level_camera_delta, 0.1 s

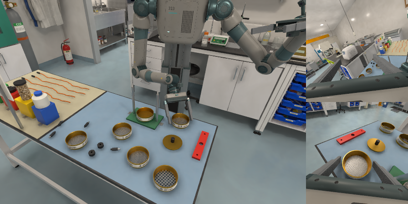R 177 685 796, 19 67 -72, -97 0 -25, 128. L 464 155 734, -93 8 -37, -34 27 90, 128. Base. Camera 712, 1 57 82, 100 -2 0

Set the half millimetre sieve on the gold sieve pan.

R500500500501500499460 L500500500500500500500 B500500500
